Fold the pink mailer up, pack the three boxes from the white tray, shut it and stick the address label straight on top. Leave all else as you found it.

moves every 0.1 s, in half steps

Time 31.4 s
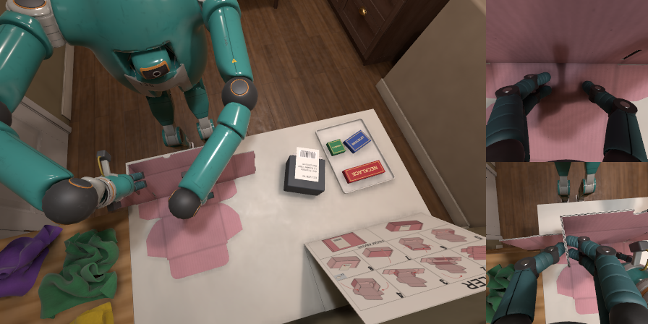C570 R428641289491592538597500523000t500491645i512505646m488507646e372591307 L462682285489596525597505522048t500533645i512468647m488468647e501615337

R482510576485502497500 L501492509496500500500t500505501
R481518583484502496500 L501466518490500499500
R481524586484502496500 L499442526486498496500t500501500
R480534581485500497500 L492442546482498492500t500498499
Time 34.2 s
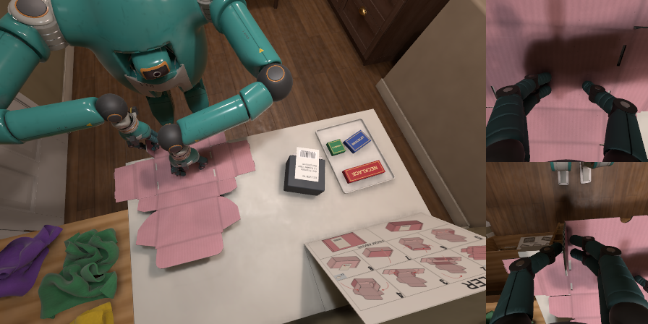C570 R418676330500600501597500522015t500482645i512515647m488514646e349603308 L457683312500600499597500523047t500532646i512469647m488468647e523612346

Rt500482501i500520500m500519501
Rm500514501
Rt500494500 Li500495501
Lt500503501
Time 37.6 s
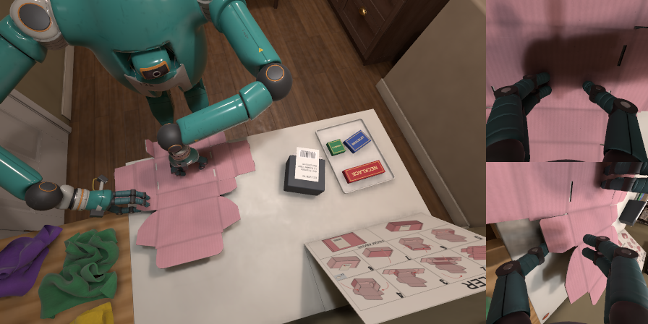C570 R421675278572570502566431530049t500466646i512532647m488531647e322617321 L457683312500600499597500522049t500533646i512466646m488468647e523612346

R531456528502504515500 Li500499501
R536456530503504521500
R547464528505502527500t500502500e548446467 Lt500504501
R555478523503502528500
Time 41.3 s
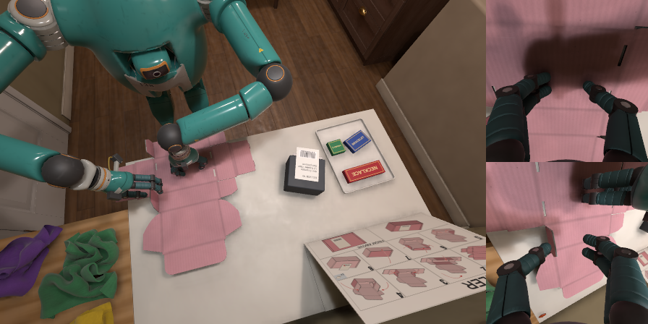C570 R431664286543590502587458524048t500467646i512532647m488531647e337600312 L457683312500600499597501523049t500533646i512468647m488468647e523612346

R501502497501500502500t500506500i500495500m500495500
R501504495506500503500 Li500504500
R501508490513500506500t500506500i500494500m500494500
R499514487520498511500t500506500i500494500m500494500
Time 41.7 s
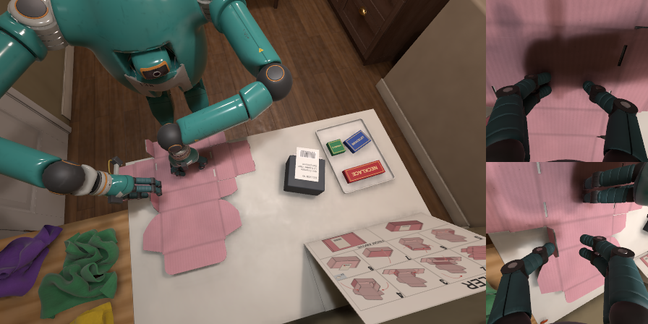C570 R431665285540591508589459522036t500473646i512527647m488526647e339601311 L457683312500600499597500523048t500533646i512468647m488468647e523612346

R500518484527498514500t500506500i500494500m500494500e551508484 Lt500501500
R501520481531498517500t500506500i500494500m500494500
R500522479532496518500t500506500i500494500m500494500
R498524480532496518500t500506500i500494500m500494500 Li500502500
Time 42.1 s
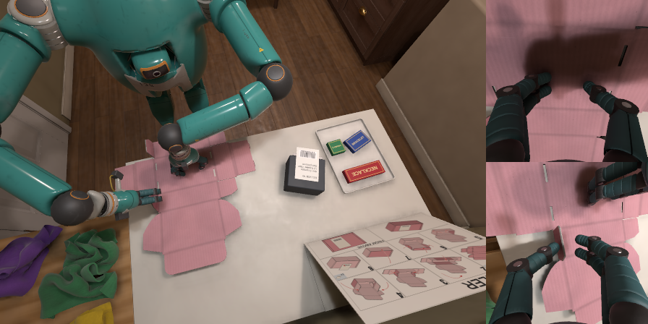C570 R430669282527591531593467515021t500481646i512520647m488519647e352604307 L457683312499600499597501523048t500534645i512469647m488468647e523612346

R500522479532498518500t500506500i500494500m500494500 Lt500500501
R500522479532498518500t500506500i500494500m500494500
R499520482528498516500t500506500i500494500m500494500
R498518485521500513500t500506500i500494500m500494500
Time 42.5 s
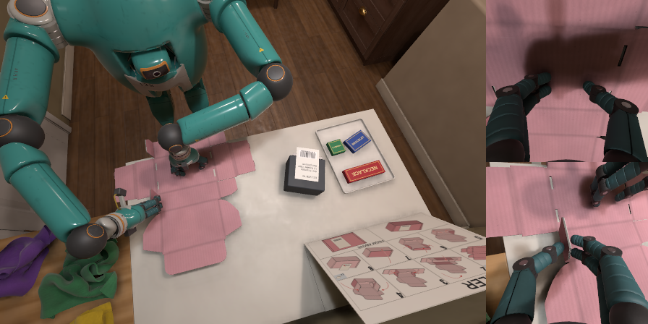C570 R430673279516584552596475510007t500488646i512513647m488512647e373611306 L457683312499600499597501523048t500533645i512468647m488468647e523612346

R498512489515500510500t500506500i500494500m500494500
R499506494t500506500i500494500m500494500
R500504496501500502500t500501499i500494499m500499499
Rt500509495i500494497m500492496
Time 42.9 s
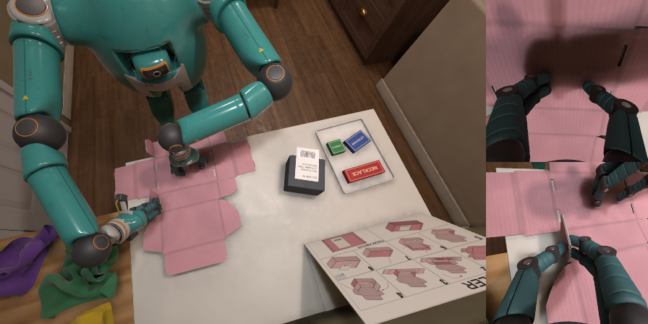C570 R430674278514582556597478509000t500491646i512508647m488509647e383613308 L457683312499600499597501523048t500533645i512468647m488468647e523612346

Rt500517491i500489494m500486493
Rt500522487i500486492m500483491 Li500502500
Rt500521488m500483492 Lt500500502m500501500
Ri500486493
Rt500520489
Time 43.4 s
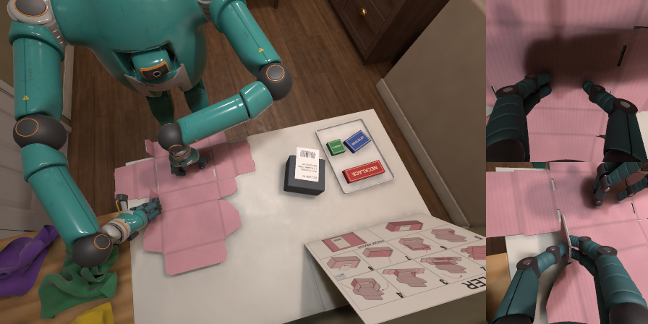C570 R429674278513582556597478509000t500493645i512507646m488508646e384613308 L457683312500600499597500523047t500532646i512469647m488468647e523612346

Lt500501501i500501500
hold
Li500500499
Li500499500m500499500
Lt500502501
R500498500495500499500
R498494504487500498500
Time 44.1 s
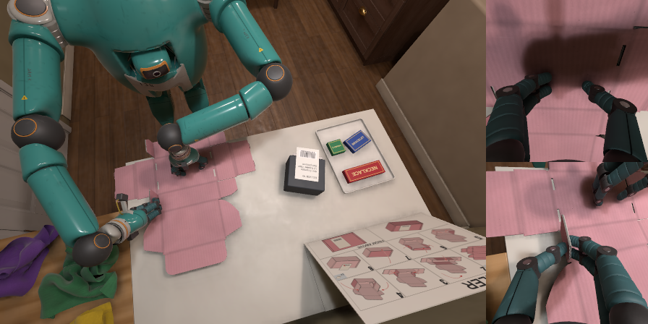C570 R430674278514583554597478509000t500493645i512507646m488508647e381613308 L457683312500600499597500523046t500532646i512469646m488468647e523612346

R496490509478500494500 Li500499500
R496486514473502493500e403462492
R495486519467502491500e407458496 Lt500503501i500498501
R495486519464500491500
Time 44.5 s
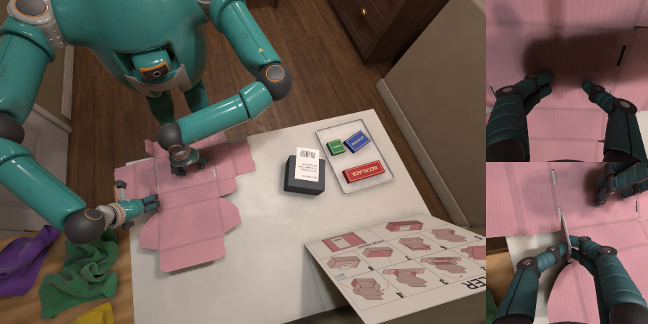C570 R429672281518592536596476514000t500493645i512507646m488508647e361606306 L457683312500600499597500523047t500532646i512469646m488468646e523612346

R494488522464500491500
R494488522464500491500
R494490522464500491500
R494492522464500491500 Li500497501
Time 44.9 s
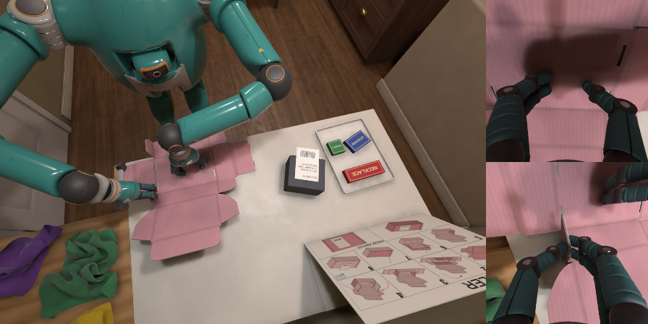C570 R428671285524597509594475521000t500493645i512507646m488508647e346600308 L457683312500600499597500522047t500533646i512469646m488468647e523612346

R495494524464500491500
R494492525464500491500
R494494525464500491500e464484514 Lt500503501i500496501
R494498525464500491500e472492512
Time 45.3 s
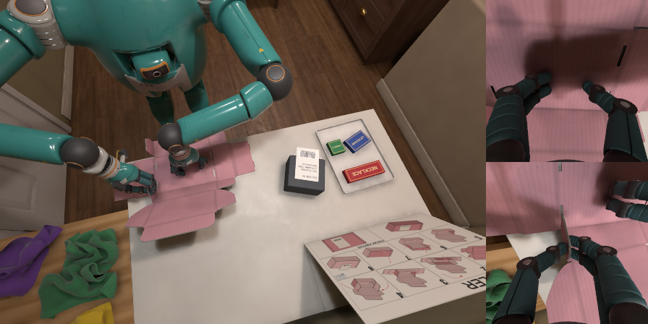C570 R426670289530594483593475528000t500493645i512507646m488508647e337596312 L457683312499600499598501522047t500533646i512469646m488468647e523612346

R495502524464500491500e476504510
R494504522464500491500
R494506522463500492500 Lt500504501
R494508522463500492500
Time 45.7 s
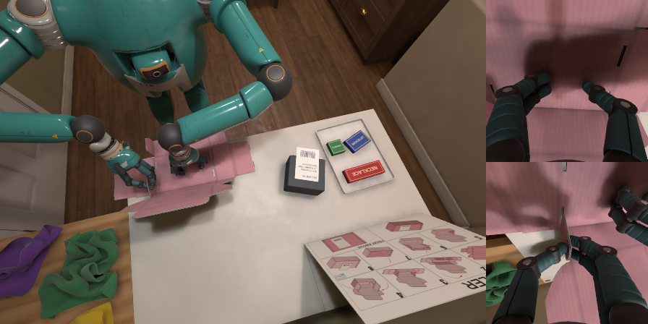C570 R425671294536583458591478535000t500493645i512507646m488507647e333599313 L457683312499600499598501522047t500532645i512468647m488468647e523612346

R494510522464500491500
R495512519465500492500
R497510515472500496500
R499508510482500497500 Lt500505501
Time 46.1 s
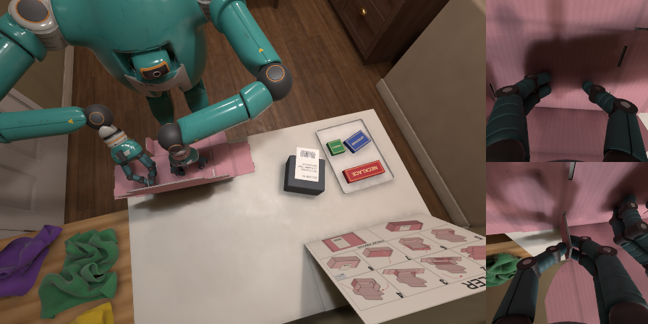C570 R425672297541569440590482540000t500493645i512507646m488507647e332609314 L457683312499600499597501522047t500532645i512468647m488468647e523612346

R501504502497500499500
R502498492512500505500m500483491
R503494485525500506500
R505492481533500509500e507446496
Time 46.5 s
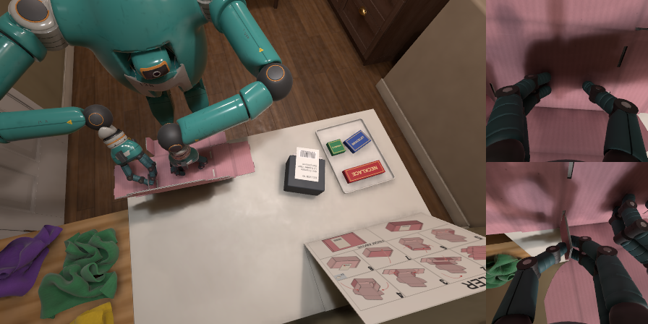C570 R425672297540574445590480538000t500493645i512507646m488507647e332606314 L457683312499600499597501522048t500532645i512468647m488468647e523612346

R506490478536500509500
R506490475536500509500
R506492475536500509500
R506492475537498508500
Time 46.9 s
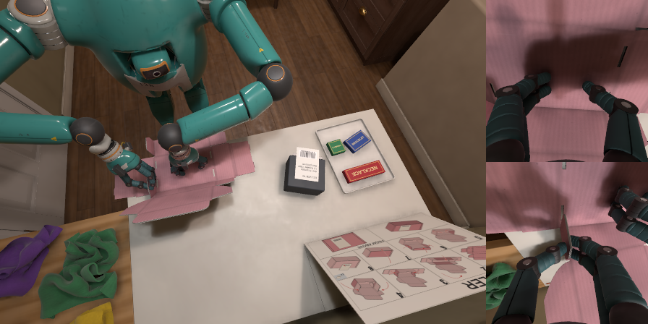C570 R426670292533588467592477532000t500493645i512507646m488507647e335596313 L457683312499600499597501522048t500533645i512468647m488468647e523612346

R506492475536500507500
R509498476535500508500t500515492i500489495m500487493
R509498476533500509500t500505498i500496499m500495498 Lt500505502
R506498478532500507500t500499500i500501500m500501500
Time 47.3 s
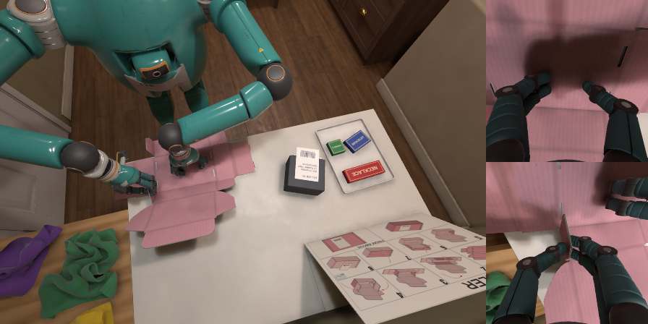C570 R427670288528596493593475525000t500492645i512508646m488507647e341595310 L457683312499600499597501523048t500533645i512468647m488468647e523612346

R505498481526500505500t500498500i500502500m500502500
R504500486522500506500t500498499i500503499m500503499 Li500497500
R503502489519500505500t500497499i500504499m500504499
R502498492515500503500t500489500i500512500m500512500
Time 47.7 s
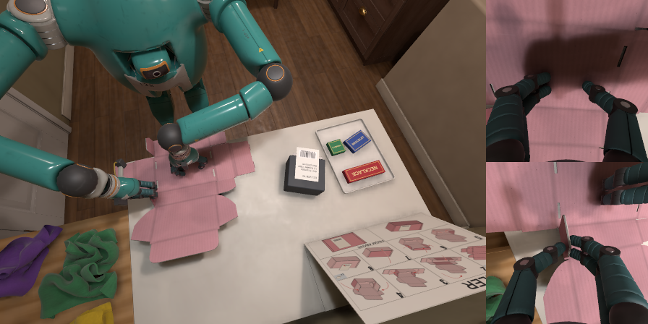C570 R428670285524596510594474521005t500489645i512511646m488510646e347598308 L457683312500600499597501523048t500532645i512467646m488468647e523612346

R500482496511500503500t500481501i500519501m500519501e512490497
R500466500506500503500t500481500i500518501m500519500e507478500
R499452503e499474503
R499448505i500506500e493474504
